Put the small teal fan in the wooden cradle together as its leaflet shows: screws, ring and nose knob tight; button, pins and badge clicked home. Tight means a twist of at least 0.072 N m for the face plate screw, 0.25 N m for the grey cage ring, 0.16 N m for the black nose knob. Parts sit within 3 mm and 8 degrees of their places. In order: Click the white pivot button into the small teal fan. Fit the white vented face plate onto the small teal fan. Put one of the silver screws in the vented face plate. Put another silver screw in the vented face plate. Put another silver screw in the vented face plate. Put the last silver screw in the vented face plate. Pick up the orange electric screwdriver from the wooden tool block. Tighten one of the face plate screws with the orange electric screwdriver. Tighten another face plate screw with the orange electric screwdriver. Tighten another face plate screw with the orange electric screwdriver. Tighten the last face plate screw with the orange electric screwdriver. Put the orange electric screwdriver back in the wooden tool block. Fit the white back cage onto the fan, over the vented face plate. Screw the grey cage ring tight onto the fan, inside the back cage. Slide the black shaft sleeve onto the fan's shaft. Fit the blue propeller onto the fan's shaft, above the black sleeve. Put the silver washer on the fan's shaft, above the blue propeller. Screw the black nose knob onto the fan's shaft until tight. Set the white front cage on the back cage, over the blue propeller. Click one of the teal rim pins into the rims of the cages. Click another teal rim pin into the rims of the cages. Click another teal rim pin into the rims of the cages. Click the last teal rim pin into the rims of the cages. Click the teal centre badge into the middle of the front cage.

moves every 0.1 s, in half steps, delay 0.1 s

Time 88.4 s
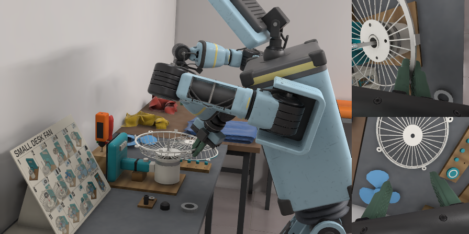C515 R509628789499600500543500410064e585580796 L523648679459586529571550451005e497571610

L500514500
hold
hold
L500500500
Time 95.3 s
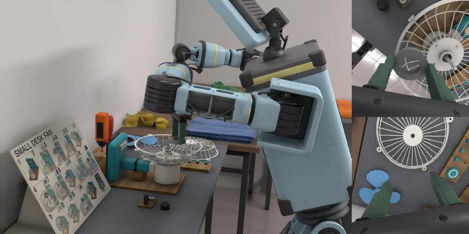C515 R509628789499600500543500410064e585581796 L508632675501600500462501592053e495576599

L469482578501478502500
L478496556501484502500
L486502534503490501500
L492504515
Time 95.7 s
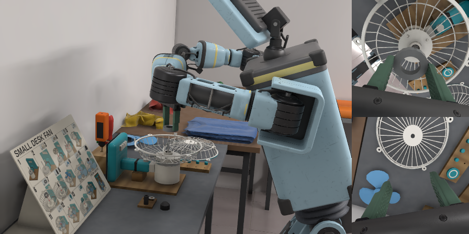C515 R509628789500600500543500410064e585580796 L502628692501600499447501585053e498574615

hold
hold
hold
L500530500
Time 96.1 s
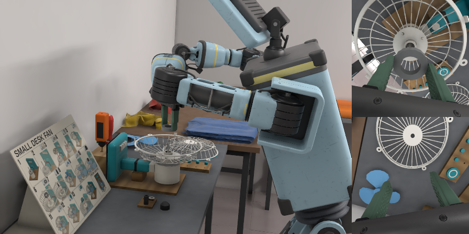C515 R509628789499600500543500410064e585580796 L501629694501600501445500584053e499574616

L500560500
L500574500
L500570500e498532501
L502562499e499526503
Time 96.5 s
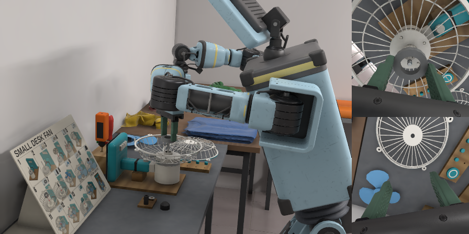C515 R509628789499600500543500410064e585580796 L501641694501600500445500584053e498580617

L503548501e499522504
L500534500
L498520501500506500500
L500510500500546500500
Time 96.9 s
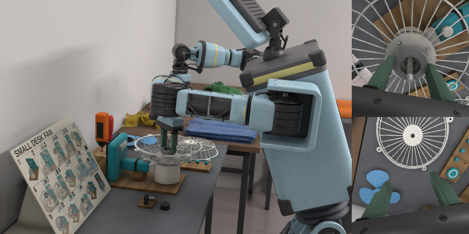C515 R509628789499600500543500410064e585581796 L501650694501600500446500584053e498585617

L500504500500592500500
L500504500500612500500e500502500
L500504500500616500500
L500504500500616500500
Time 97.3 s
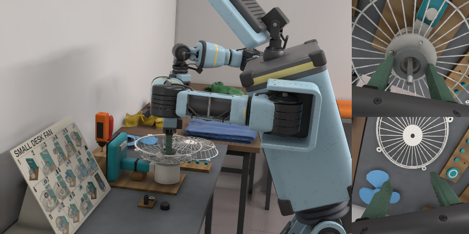C515 R509628789499600500543500410064e585581796 L502651694501600500508500600053e498586617

L500504500500616500500e501502502
L500504500500618500500
L500504500500618500500
L500504500500616500500e501502502
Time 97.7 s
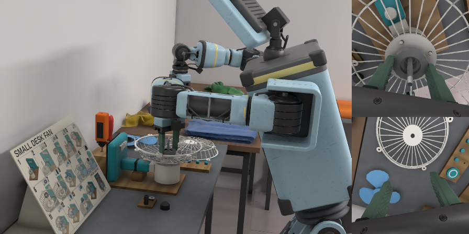C515 R509628789499600500543500410064e585580796 L501651694501600500581499558053e498587617

L500502500500616500500
L500502500500616500500
L500502500500616500500e499500504
L500502500498616501500
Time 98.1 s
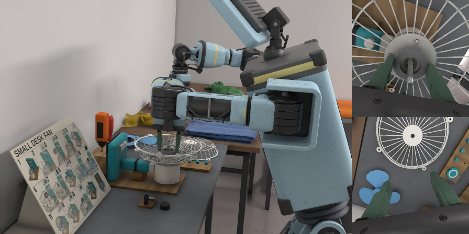C515 R509628789499600500543500410064e585580796 L501651694501600500597500476053e498587617

L500502500500616500500
L500502500500618500500e500500500
L500502500500618500500
L500502500500616500500
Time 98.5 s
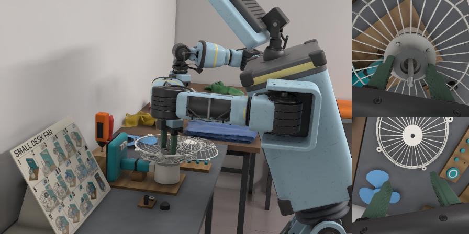C515 R509628789499600500543500410064e585581796 L501651694500600500544500410053e498587617

L500502500500614500500e500500500
L500502500500616500500
L500502500501616502500
L500502500500616500500e500500500
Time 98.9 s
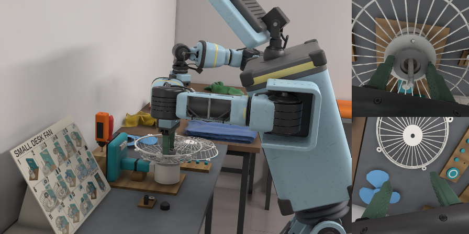C515 R509628789499600500543500410064e585580796 L501651694500600501460501408053e498587617

L500502500500616500500
L500502500500614500500
L500502500500606500500e500500500
L500502500500568500500
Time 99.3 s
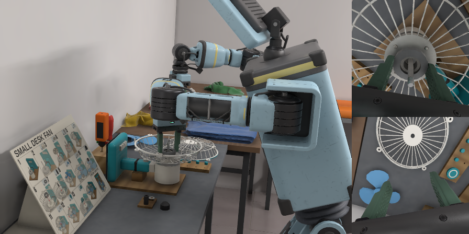C515 R509628789499600500543500410064e585580796 L501651694501600501405501470053e498588617

hold
hold
L500502500500500500500
L500502500500500500511
hold
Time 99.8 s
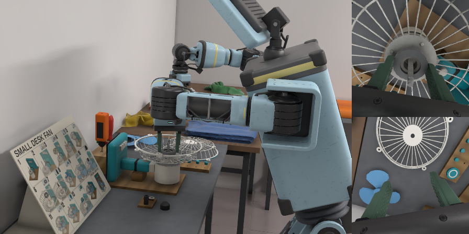C515 R509628789499600500543500410064e585580796 L501651694501600501400501490053e498588617

hold
hold
L500498500500492500500
L500498500500450500500
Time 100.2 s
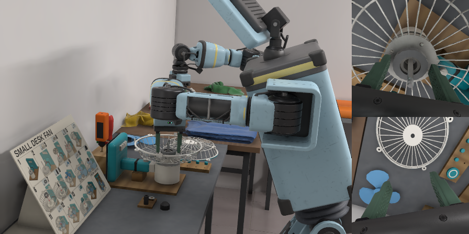C515 R509628789499600500543500410064e585580796 L501652694501600501400501490064e498588617

L500498500500406500500
L500500500498386501500e501496502
L500500500498382501500
L500500500500382500500e501496502
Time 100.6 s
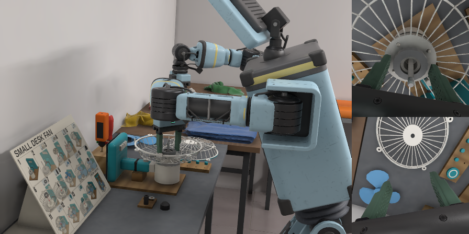C515 R509628789499600500543500410064e585580796 L501651694501600501422501437064e498588617

L500500500502382499500
L500500500500382500500e500496500
L500500500500382500500
L500500500500382500500
